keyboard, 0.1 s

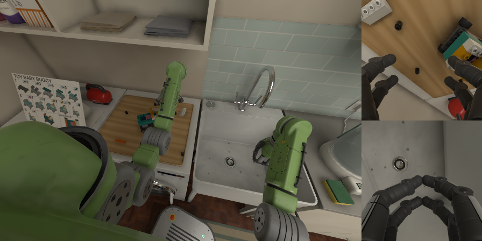R 389 617 266, 0 100 0, -31 0 -95, 0, tips 18 -5 146, 18 8 146, -18 7 146, -18 -6 146. L -79 548 585, -26 94 23, -69 -2 -72, 75, tips 18 45 146, 18 -46 147, -18 -45 147, -18 45 146. Base. Camera 683, 1 77 63, 100 -1 0

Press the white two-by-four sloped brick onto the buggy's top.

L> d20 f13 w10 q6 j1
